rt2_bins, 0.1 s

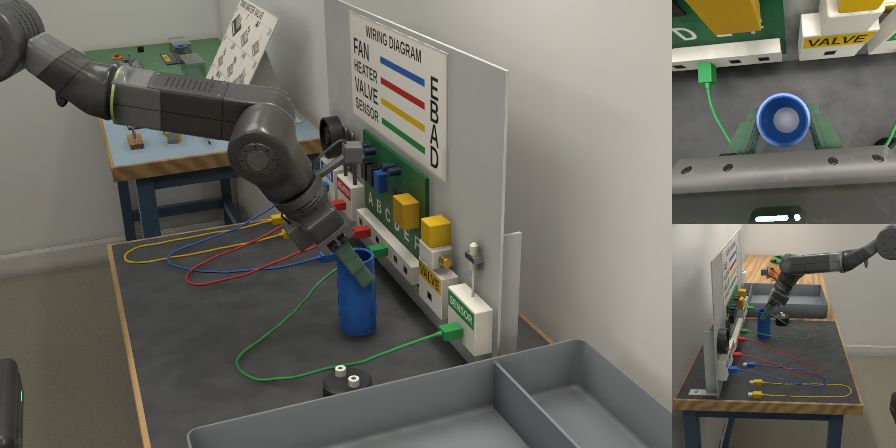R 662 -259 960, 52 0 -85, 0 -100 0, 50. Base. Camera 335 -1255 1470, 27 88 -39, 95 -31 -5

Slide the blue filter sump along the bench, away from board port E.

0 128 128 127 128 128 128 146 128 128 128
